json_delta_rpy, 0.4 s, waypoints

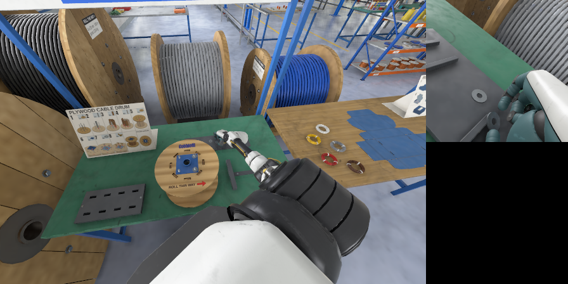R 490 -473 790, 27 17 -95, 95 -19 23, 16, tips 17 25 106, 17 68 108, 6 44 74, -9 40 66, -21 39 59. Base. Head -41 51. Camera 47 -54 1547, 48 -41 -78, -66 -76 0

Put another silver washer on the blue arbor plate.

{"arm": {"position": {"x": -0.8, "y": 0.9, "z": -4.3}, "rotation": {"roll": 0.1, "pitch": 0.0, "yaw": 0.0}, "grip": 0.09, "thumb": {"thumb_x": 0.3, "thumb_y": 5.2, "thumb_z": -0.2}, "index": {"index_x": 1.0, "index_y": -5.0, "index_z": 0.0}, "middle": {"middle_x": 0.0, "middle_y": 0.1, "middle_z": -0.3}, "ring": {"ring_x": 0.0, "ring_y": 0.0, "ring_z": 0.1}, "little": {"little_x": 0.1, "little_y": 0.1, "little_z": -0.1}}, "base": {"forward": -0.1, "left": -0.2, "turn_left": 0.0}}
